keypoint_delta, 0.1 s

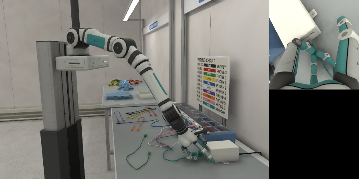R 295 494 1032, 54 84 5, -84 54 -7, 10, tips 0 -11 130, 93 -30 143, 9 10 132, -10 11 132, -93 -30 143. Base. Camera 1366, 0 16 99, 100 3 0

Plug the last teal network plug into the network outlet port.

R503501500497501500505496501t500500500i500500500m498500499r503499499l500500500 B500500500
